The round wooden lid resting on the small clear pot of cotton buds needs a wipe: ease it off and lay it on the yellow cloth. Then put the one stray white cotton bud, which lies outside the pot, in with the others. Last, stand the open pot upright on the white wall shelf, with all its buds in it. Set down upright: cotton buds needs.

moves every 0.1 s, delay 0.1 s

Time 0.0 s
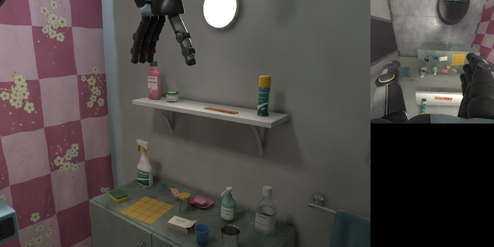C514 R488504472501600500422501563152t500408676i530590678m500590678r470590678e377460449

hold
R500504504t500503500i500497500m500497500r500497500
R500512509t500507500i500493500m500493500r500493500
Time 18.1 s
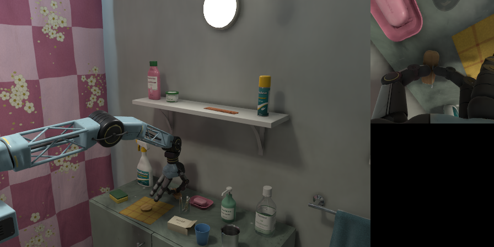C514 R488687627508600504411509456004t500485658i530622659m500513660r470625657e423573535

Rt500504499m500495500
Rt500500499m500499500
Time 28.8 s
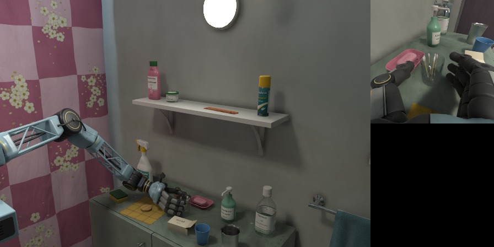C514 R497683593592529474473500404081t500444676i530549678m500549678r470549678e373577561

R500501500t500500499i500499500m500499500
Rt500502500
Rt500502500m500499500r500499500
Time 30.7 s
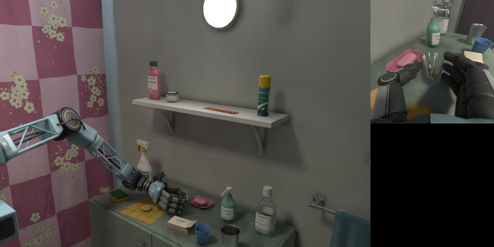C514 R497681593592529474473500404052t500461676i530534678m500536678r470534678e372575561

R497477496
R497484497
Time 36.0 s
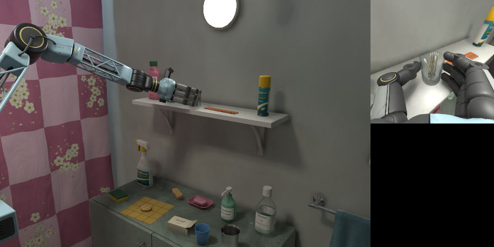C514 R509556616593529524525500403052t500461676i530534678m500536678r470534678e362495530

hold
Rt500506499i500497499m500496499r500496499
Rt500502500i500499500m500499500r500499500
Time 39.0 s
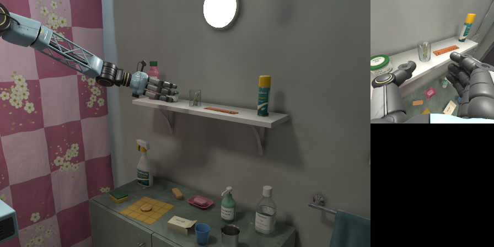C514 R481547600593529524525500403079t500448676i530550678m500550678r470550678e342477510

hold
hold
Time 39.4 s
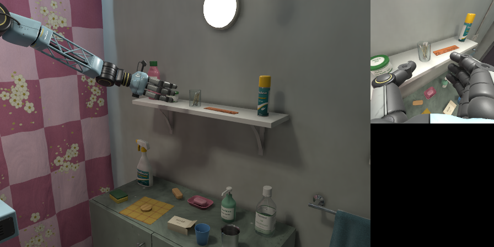C514 R481547600593529523524500403079t500448676i530550678m500550678r470550678e342477510

hold
hold
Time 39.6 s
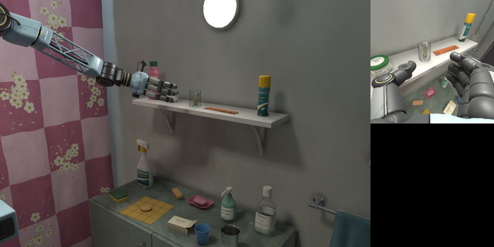C514 R481547600593529523524500403079t500448676i530550678m500550678r470550678e342477511

hold
hold
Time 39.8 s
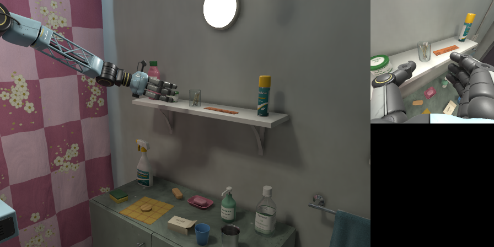C514 R481547600593529523524500403079t500448676i530550678m500550678r470550678e342477511

done
